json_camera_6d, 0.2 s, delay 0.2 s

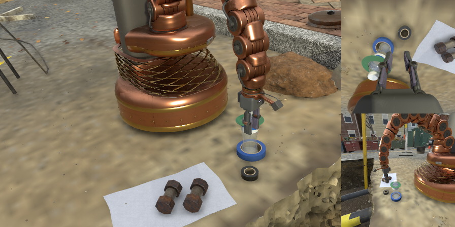R 275 47 1072, 11 85 52, -73 43 -54, 30. Camera 802, -12 -85 -51
{"arm": {"position": [0.275, 0.047, 1.072], "rotation": [0.678, 0.313, -0.664, -0.726, 0.426, -0.540], "gripper": 0.030}}

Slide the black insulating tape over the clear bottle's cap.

{"arm": {"position": [0.276, 0.131, 1.091], "rotation": [0.639, 0.324, -0.697, -0.760, 0.406, -0.508], "gripper": 0.030}}
